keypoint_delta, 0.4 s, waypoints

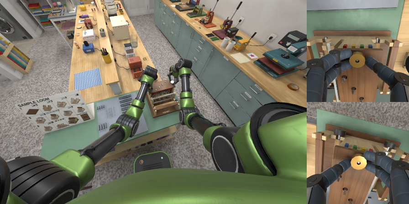R 166 677 623, 0 100 -1, 60 -1 -80, 22, tips 0 -20 144, 12 19 146, -12 19 146. L -35 677 558, 0 100 -1, -22 1 97, 22, tips 0 21 144, 12 -19 146, -12 -18 146. Base. Camera 899, 0 85 52, 100 0 0

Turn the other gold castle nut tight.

R500500500506501463494501536t500519492i500484494m500484494 L499500500477500470526500534t500492497i500507498m500506498 B500500500
